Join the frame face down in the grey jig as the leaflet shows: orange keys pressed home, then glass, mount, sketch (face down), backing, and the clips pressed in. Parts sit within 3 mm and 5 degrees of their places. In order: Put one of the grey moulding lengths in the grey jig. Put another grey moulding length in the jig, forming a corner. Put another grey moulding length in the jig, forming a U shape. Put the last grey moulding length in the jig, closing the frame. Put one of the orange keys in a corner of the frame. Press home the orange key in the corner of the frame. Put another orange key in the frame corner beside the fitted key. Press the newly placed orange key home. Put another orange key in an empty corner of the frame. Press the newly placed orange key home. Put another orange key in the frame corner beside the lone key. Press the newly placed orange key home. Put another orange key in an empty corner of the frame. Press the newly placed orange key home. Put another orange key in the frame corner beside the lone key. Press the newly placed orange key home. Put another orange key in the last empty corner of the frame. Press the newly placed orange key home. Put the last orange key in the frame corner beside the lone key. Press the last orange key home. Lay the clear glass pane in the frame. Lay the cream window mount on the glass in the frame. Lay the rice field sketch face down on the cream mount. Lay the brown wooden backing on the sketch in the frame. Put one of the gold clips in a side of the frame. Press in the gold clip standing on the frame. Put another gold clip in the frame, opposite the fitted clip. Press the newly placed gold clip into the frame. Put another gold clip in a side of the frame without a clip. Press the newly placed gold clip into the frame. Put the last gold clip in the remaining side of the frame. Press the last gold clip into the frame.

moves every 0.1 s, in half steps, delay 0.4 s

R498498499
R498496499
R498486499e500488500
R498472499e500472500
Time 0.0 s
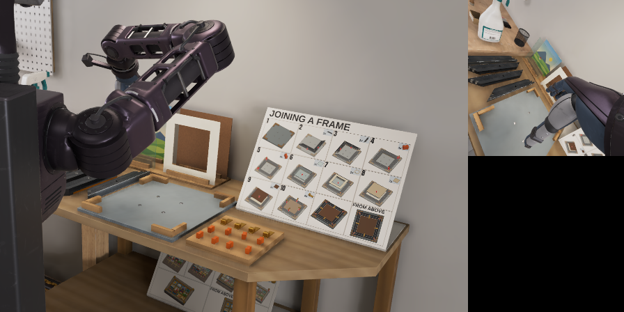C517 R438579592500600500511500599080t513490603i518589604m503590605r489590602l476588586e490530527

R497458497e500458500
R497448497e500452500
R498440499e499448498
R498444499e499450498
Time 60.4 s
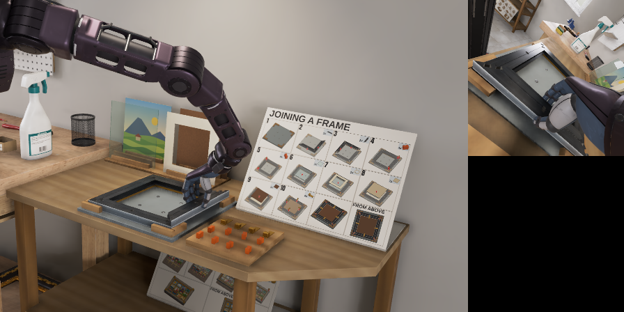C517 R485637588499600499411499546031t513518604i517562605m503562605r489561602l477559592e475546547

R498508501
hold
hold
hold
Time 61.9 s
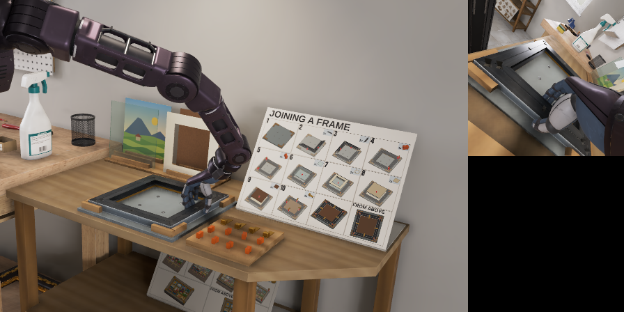C517 R485640587499600499411499546041t513513605i517567605m503566605r489566602l477564592e474549549

R496488501
R498476501t500499500m500499500r500501500l500504500
R498464499m500498500
R498458499t500500499
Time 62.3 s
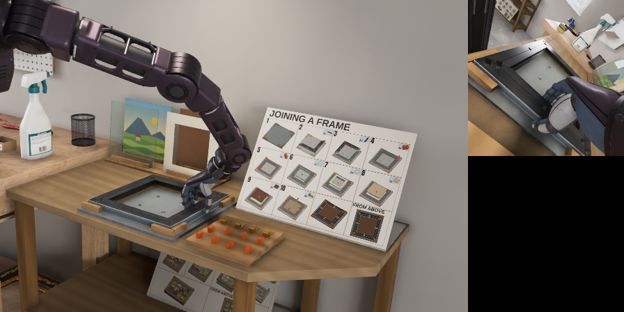C517 R485640587499600499411499546043t513512605i517567605m503568605r489566602l477565592e474549549

R498456499t500501500r501500500
R498464499m500499499
hold
hold
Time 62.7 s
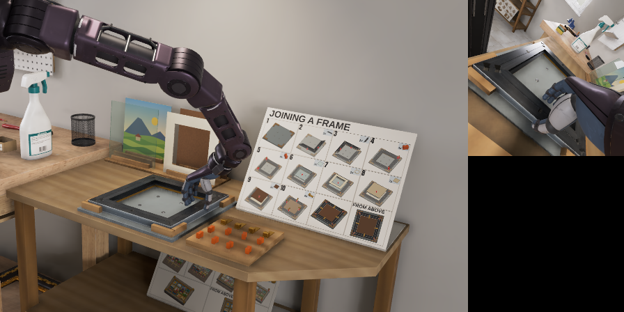C517 R485636588499600499411499546043t513512605i517567605m503568606r489567602l477568592e475546547

hold
hold
Rt500497500i500503500m500496499r500499500
Rt500490501i499510501m500486491r500488495l501495500
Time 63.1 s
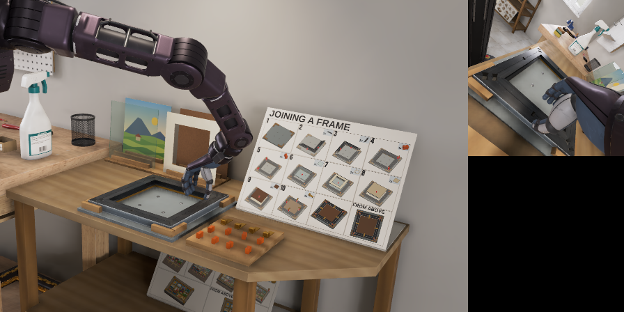C517 R485630587499600499411499546042t513512605i517567605m503567605r490567602l477568592e477541543

Rt500483500i497517500m501475476r501472481l504478494
Rt500481499i496516499m502475465r502470465l506465476
Rt500487498i497511498m501487471r501482463l504472463
Rt500493498i498505498m501495483r500495475l502488467
Rm500499493r501499490l500499484
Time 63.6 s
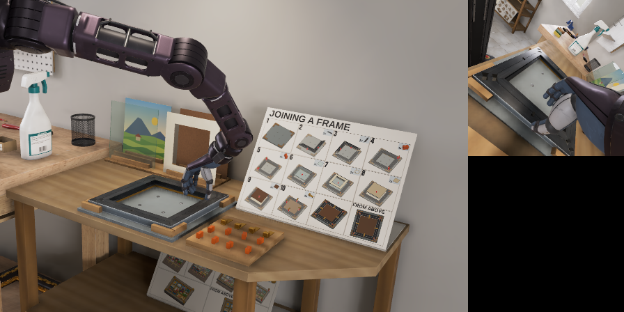C517 R485630587499600499411499546046t513506605i517574606m503556599r490559599l477565592e477541543

Rm500499497r500500497
Rm500500498r500500498l500500498
Rr500500498
B500499498
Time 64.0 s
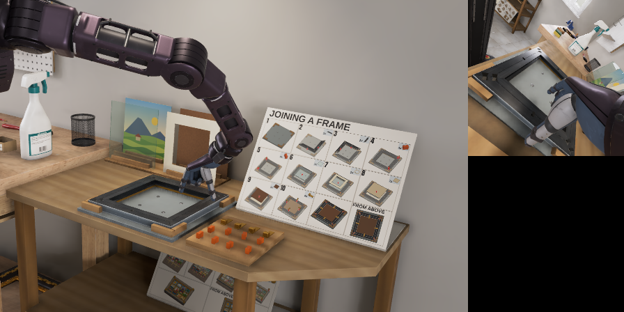C517 R485630587499600499411499546059t513490603i513588604m505537565r491534559l482532554e477541543

Rr500500499l500500499 B500495487
B500488469
B499481453
B498477443
B498476440
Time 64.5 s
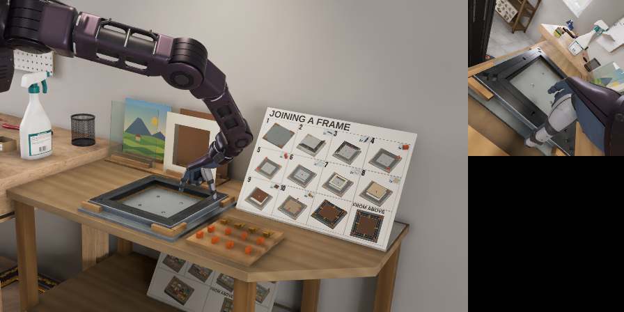C517 R485630587499600499412499547060t513489603i513589604m505536562r492534556l482532551e477541543

B499478444
B499483457
B500490475
hold
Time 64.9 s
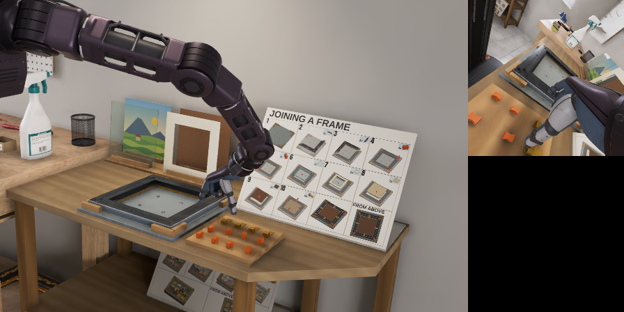C517 R501630565498600500419499559060t513489603i513589604m505536562r491534556l482532551e484541526

hold
hold
hold
hold
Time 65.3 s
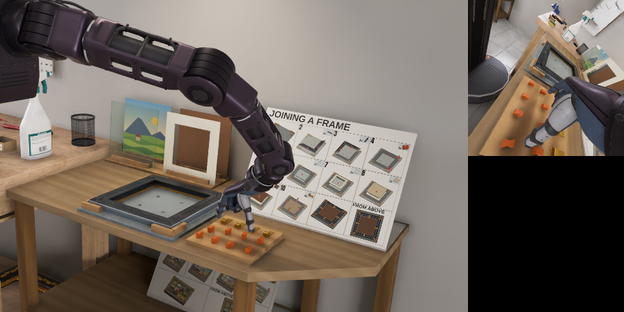C517 R509630546498600500426499568061t513489603i513589604m505536562r491534556l482532551e490541506

hold
hold
hold
hold
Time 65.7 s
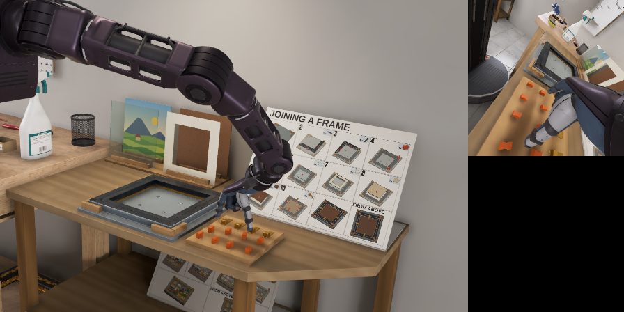C517 R509630547499600500426499567061t513489603i513589604m505536562r491534556l482532551e490541507

hold
hold
hold
hold
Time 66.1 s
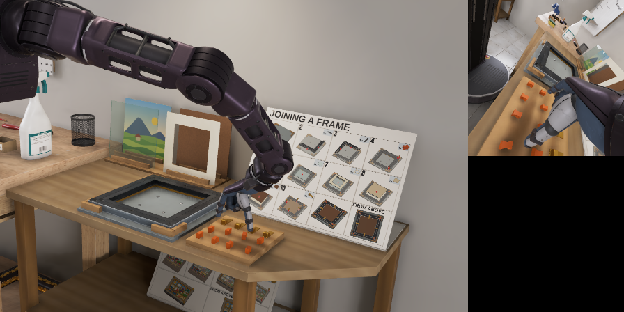C517 R509630547499600500426499567061t513489603i513589604m505536562r491534556l482532551e490541507

R489500499500528500500t500512502i500489502
R482502497500558500500t500517502i500483502
R479502494499576498500t500515501i500485501
R477502494499578498500t500511500i500489500
R477502494501576498500t500510500i500489500
R478502496502572499500t500503500i500498500
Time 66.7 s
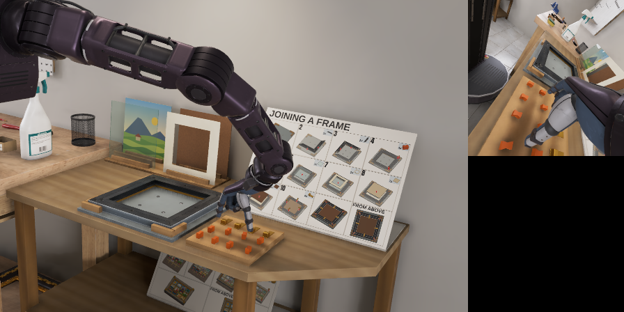C517 R508630548498600500430499571057t513492604i513586604m505536562r491534556l482532551e490540505

R484500496500552500500t500508499i500494499m500500499r500500499l501501499
R489498499500530500500t500503500i500495500m501500500r501500500
R494498502500518500500t500503500i500495500m500500501
R494500502500514500500i500499500m500500501
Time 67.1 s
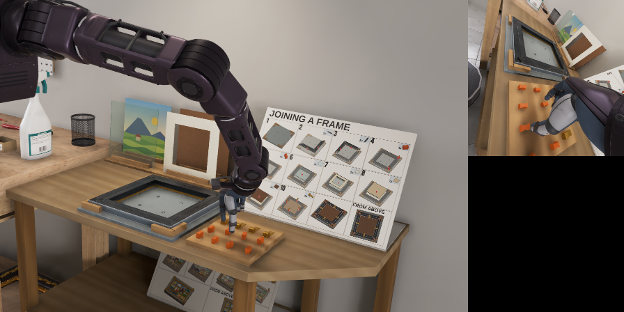C517 R505631546499600500474500597030t513509605i513568606m505536562r491534556l482532551e487536493

R496500501499514498500t501510498i501491498m500500499r499500499
R494498502499514498500t500503500i500499500m500500499r499500500
R494498502500514500500t500507499i500493499r500500499
R494498502500514500500t499498501i499504501m500500501r500500501
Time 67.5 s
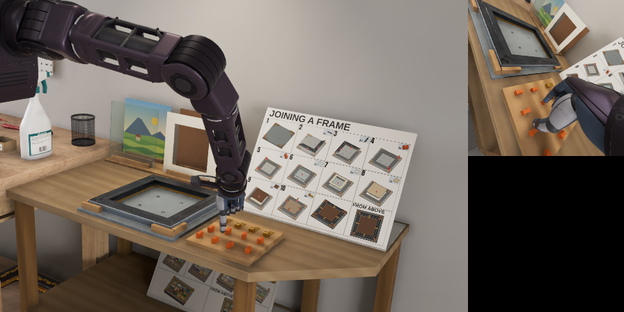C517 R502631546499600500501500600022t513515605i513562605m506536562r492534556l482533550e485534488

R496498501500514500500
R496498499500514500500
R494500500500514500500i500501500
R492500500500514500500
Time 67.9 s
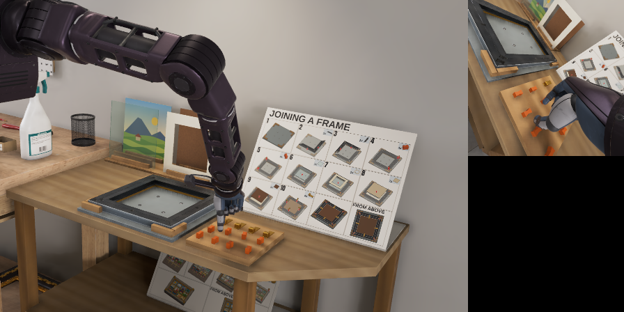C517 R502632546500600500511500599014t513520604i513558605m505536562r492534555l482533550e485534487

R494502500499516498500e493506492
R494502500499524498500
R491502498502534499500e494504493
R490500501502540499500e494506495
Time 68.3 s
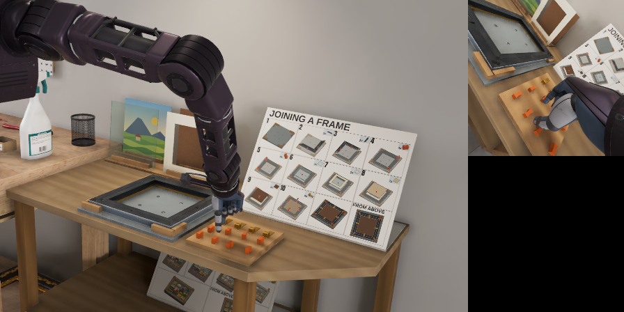C517 R501632545499600500520500598017t512519605i512561605m505536563r492534556l482533550e484534486

R490506501500536500500e491518490
R490516501499526498500e491526492
R493520498499516498500e495522497
R496512501500508500500e498514501
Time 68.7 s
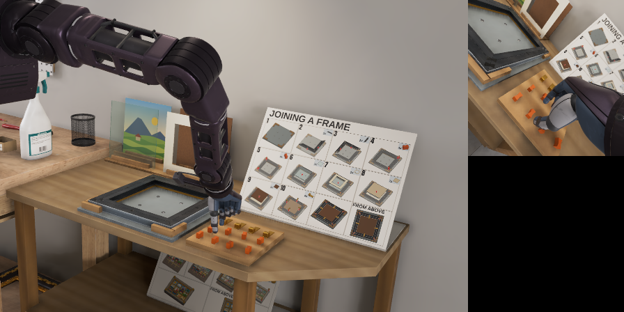C517 R500632545500600500536500593017t512518605i513560605m505536563r492534556l482533550e484535485

hold
hold
hold
R501510502499502498500t500506500i500495500
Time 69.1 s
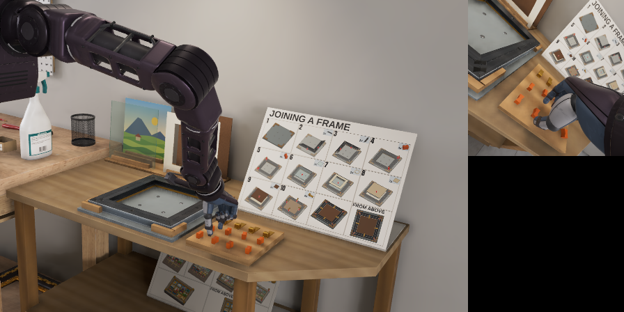C517 R498634545500600500552500585017t512518605i513560605m505536563r492534556l482533550e482538483

R501520502499506498500t500507500
R501524502i500495500
R499520502t500506500i500495500
Rt500505500i500495500
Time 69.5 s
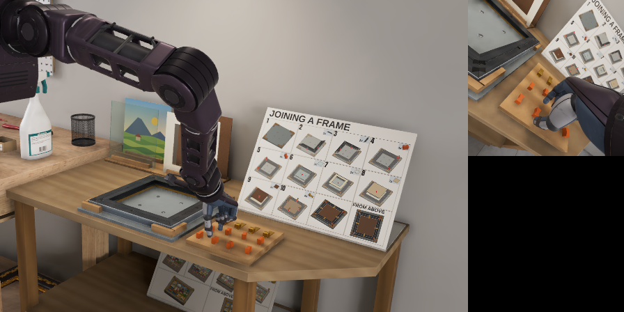C517 R498635545500600500554500584017t512518605i513560605m505536563r492534556l482533550e482539483

Rt500505500i501495500
Rt500503499i500497499r500500499
Rt501507497i501493497m500500499r500500498
Rt502512496i502489496m500500497r500500497l500500498
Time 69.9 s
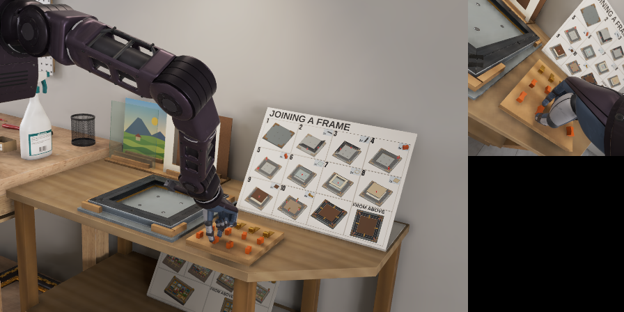C517 R499639545500600500556500583007t513526605i513555605m505536563r492534556l482533550e482543484

Rt501513495i502488496
Rt501512496m500500497r500500498l500500498
Rm500500497r500500498l500500498
Rr500500498
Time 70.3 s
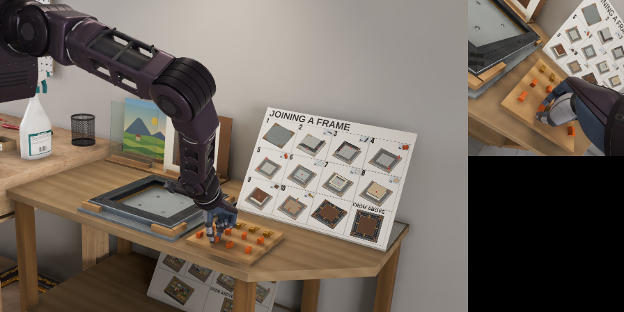C517 R499640545501600500556500583004t513528605i513552605m505536562r492534555l482533549e482543484

Rm500500497r500500498l501501498
hold
R497484503m500500497r500500498l500500498
R492454507500498500500
R468444520500490500500m500500498r500501498l500500498
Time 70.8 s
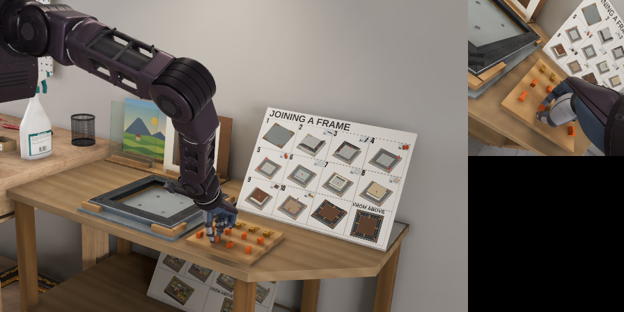C517 R499640545501600500556500583003t513528604i513552605m506537558r492534551l482533546e482543484

R433462541500480500500
R402486558500472500500
R390498566500468500500m500501499r500501499l500501499
R386500567500468500500
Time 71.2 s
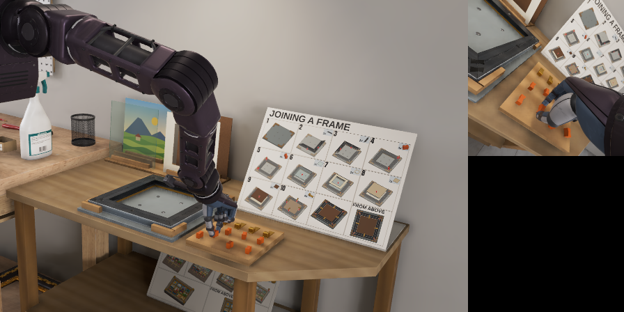C517 R498634546501600500555500584003t513529604i513552605m506537554r492534549l482534544e482540484

R384500568501468502500
R384500568499466502500
R385500570500466500500
R385500570500466500500e487572554
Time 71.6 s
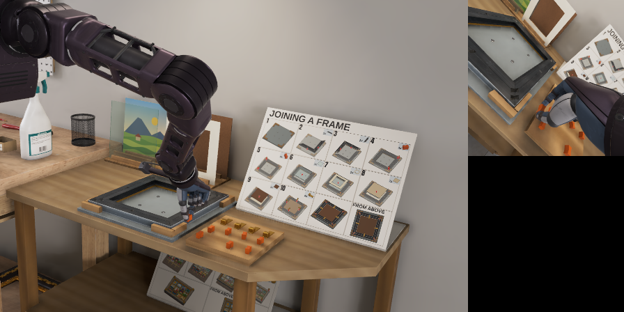C517 R479631557501600500538500592003t513529604i513552605m506537553r492535548l482535543e482542485

R384500568500468500500e483572563
R384500568500468500500
R384500568500468500500
R384500568501466502500
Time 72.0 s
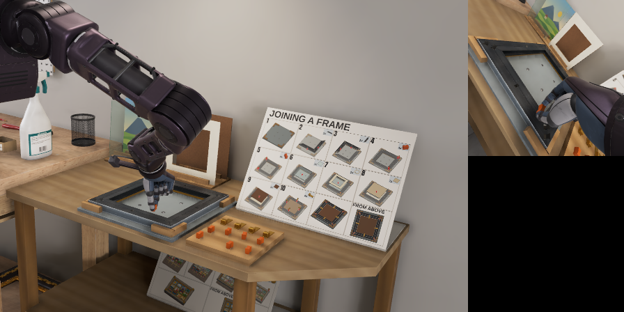C517 R457631570501600500517500599004t513529604i513552605m506538553r492535547l482535542e480556491

R386500567501466502500
R406506555500472500500
R438516537500482500500
R470520517
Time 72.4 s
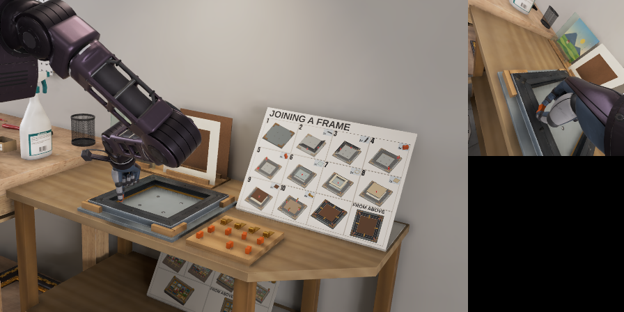C517 R434632583501600500495500600004t513529604i513552605m506538553r492535547l482535542e476571505

R489512505
R496504501500500500500
hold
hold
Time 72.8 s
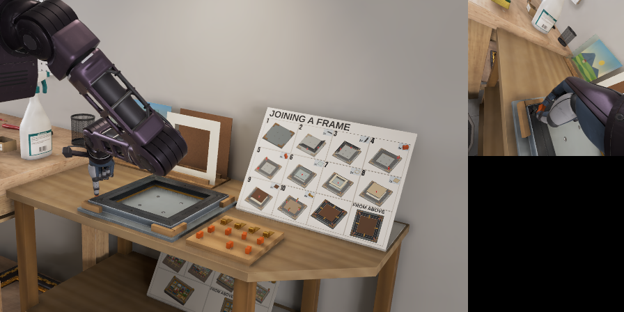C517 R418634593501600500478500598004t513529604i513552605m506538553r492535547l482535542e468581519

hold
hold
R501502496
R500506494e508494498
R501508496e506496498
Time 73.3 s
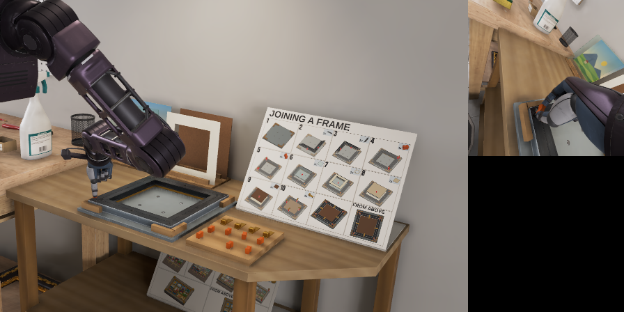C517 R418635593500600500478500598004t513529604i513552605m506538553r492535547l482535542e467582520

R500508500
R498510501
R498508501
R498506501
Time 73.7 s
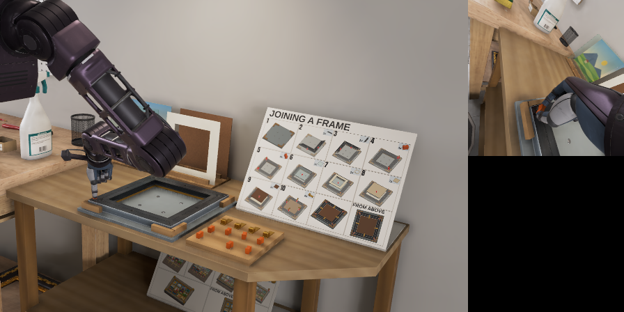C517 R418635592500600500478500598004t513529604i513552605m506538553r492535547l482535542e468582520

hold
hold
hold
R498498501t501506498i501494498
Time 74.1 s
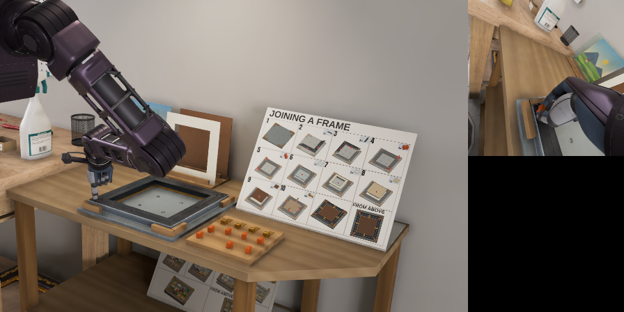C517 R418637592500600500478500598004t513529604i513552605m506538553r492535547l482535542e468582520

Rt500501500i500499500
Rt500498500i500502500
Rt500496500i500504500
Rt500491500i500508500m500500502r500500501l500500501
Rm500500505r500500503l500498504
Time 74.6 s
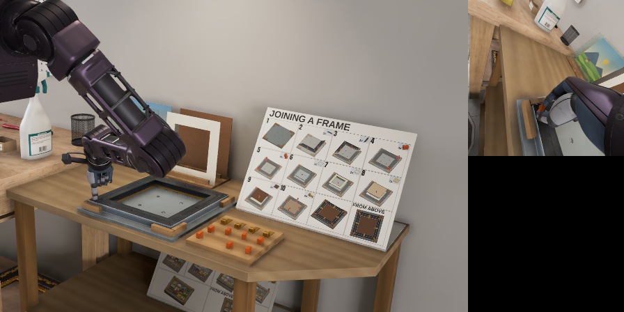C517 R418637592500600500478500598004t513528604i513552605m506538553r492535547l482535542e467582520

Ri500504500r500499503l500499503
Rm500500505r500499506l500499505
Rm500499504r500499504
Rm499499504r500499504l501499503
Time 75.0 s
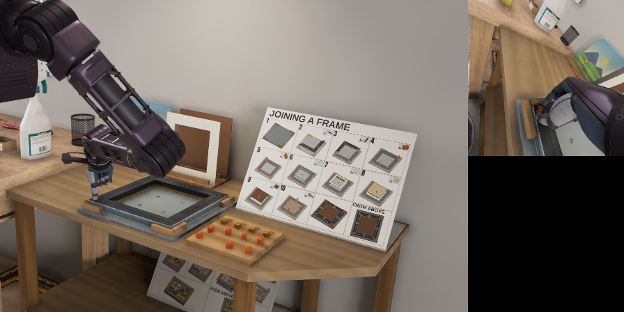C517 R418637592500600500478500598011t513524604i513557605m506538553r492535548l482535543e468582520

hold
R498498501l500500501
R499492498496500499500m500500501l500500501
R501482489487500498500
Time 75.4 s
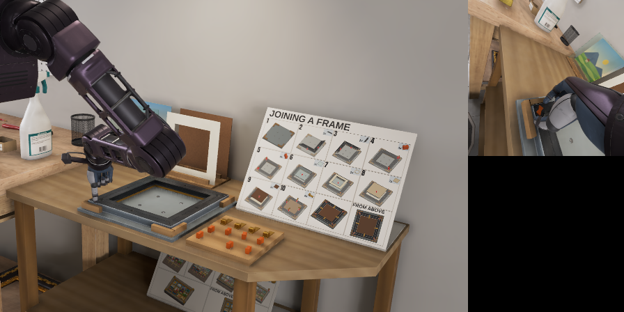C517 R418637592500600500478500598018t513518604i513561605m506537560r492534553l482533548e468582520

R504484484478498496500
R504494480473498493500
R504506486479500494500
R502516493489500497500
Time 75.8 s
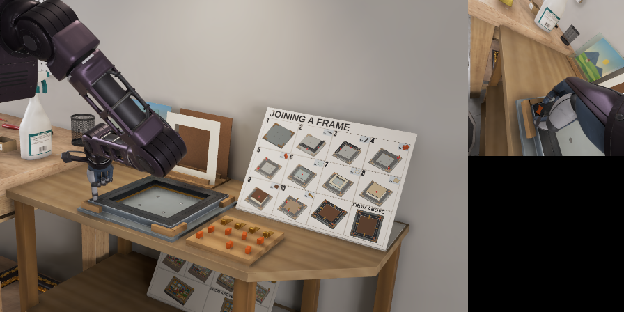C517 R418636592501600498478502598018t513518604i513561605m505536562r492533555l482533550e468582520

R499522498
R498524499
R497526497
hold
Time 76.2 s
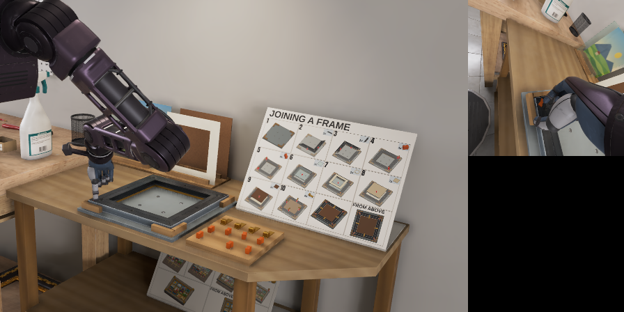C517 R419635588504599484478517596018t513518604i513561605m505536562r492533555l482533550e469580524

R500510494
R500490492i500505502
R500482494i500505502
hold
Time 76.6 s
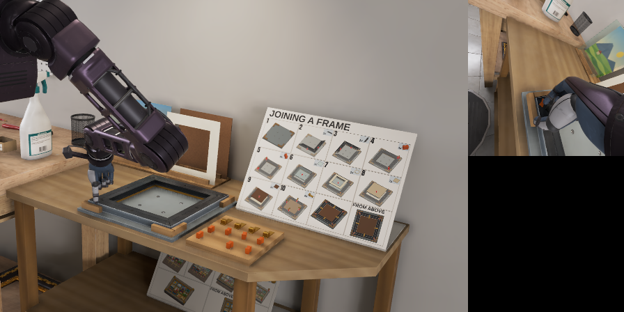C517 R419637589504599485478515596016t513518604i513557604m505536562r492533555l482533550e469581524

Ri500499500
R496498501
hold
R504498499500502500500i500499500
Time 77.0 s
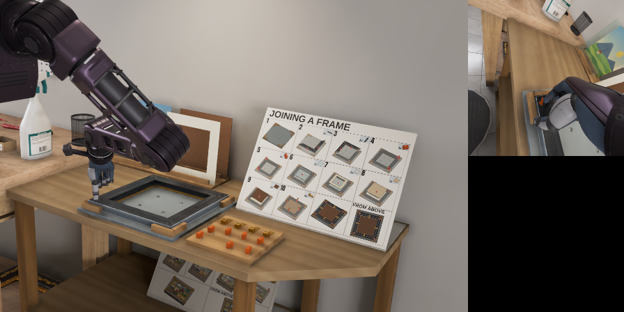C517 R420635588504599483478517596019t513518604i513563606m505536562r492533555l482533550e469580524

R531490485502510499500
R561482467504520501500
R590486451506530500500
R608494443508534500500
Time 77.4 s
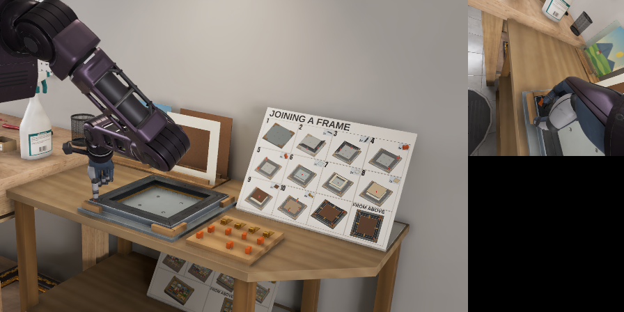C517 R419635588504598483478518596018t513518604i513562606m505536562r492533555l482533550e469580524

R613500439508536500500e537426406
R615500439508536500500e533420413
R613500439508536500500e523420422
R613500439508536498500e515424431
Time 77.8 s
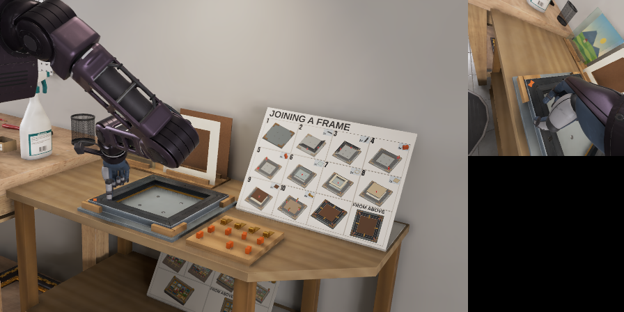C517 R433632581501599486492514599018t513518604i513561606m505536562r492533555l482533550e474575514

R615498439508538498500e510426443
R613500439507538496500e509430453
R615500439509536495500
R610502442507534496500
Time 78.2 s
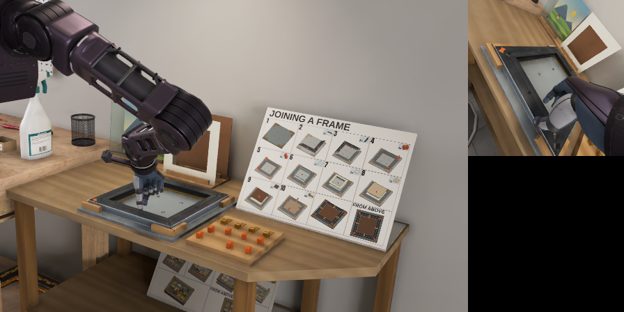C517 R455632569498600492517509598018t513518604i513561606m505536562r492533555l482533550e480560497

R588510453505528496500
R561520467503522497500
R531518485
hold
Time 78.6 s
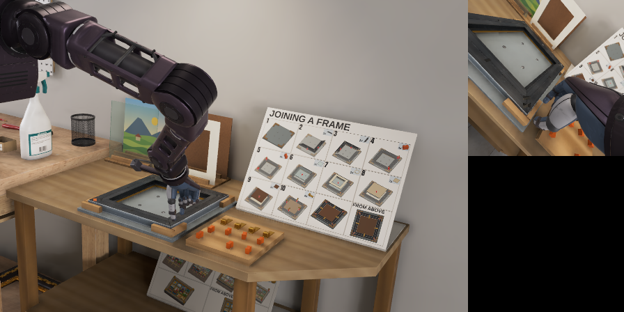C517 R478632557499600498540503591018t513518604i513561606m505536562r492533555l482533550e482546487

hold
hold
hold
hold
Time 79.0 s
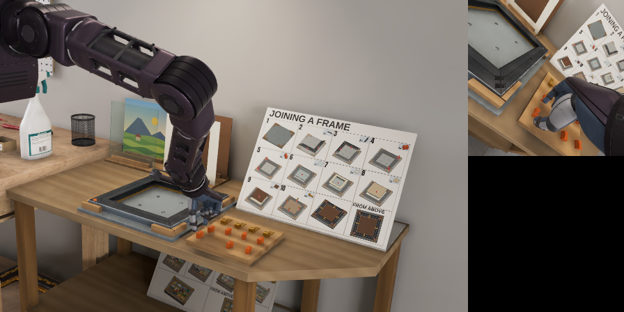C517 R489635551500600500552500586018t513518604i513561606m505536562r492533555l482533550e482543485

R499500502
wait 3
R499510502500504500500t500505500i500494500
R499520502500508500500
R499524502500508500500t500505500i500494500
R498518501t500504500i500494500
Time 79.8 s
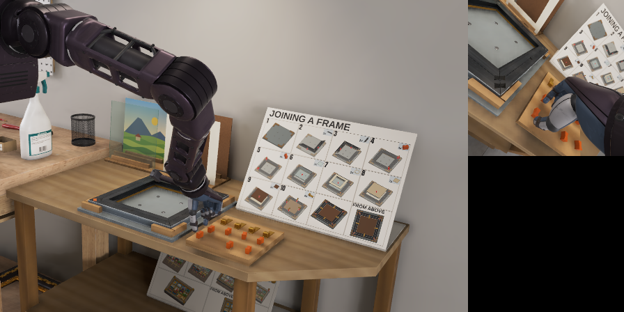C517 R489635551500600500551500586018t513518604i513561606m505536562r492533555l482533550e482543485

R498510501t500504500i500494500
R498504501t500504500i500494500
Rt500504500i500497500
Rt500504499i501494498
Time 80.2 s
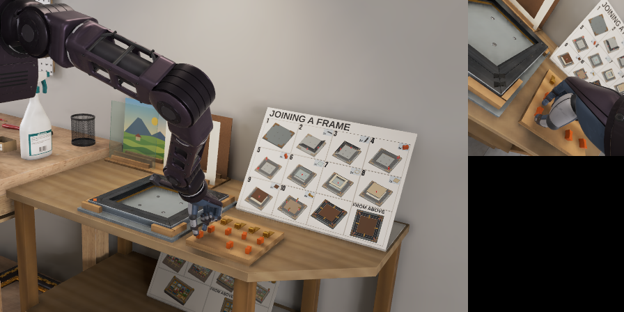C517 R489639551500600500555500584010t513523604i513555606m505536562r492533555l482533550e481546485

Rt501508497i502490496m500500498r500501498l500500498
Rt501512496i502487495m500500497r500500497
Rl501500498
Rt501513496m500500497r500500498l501501498
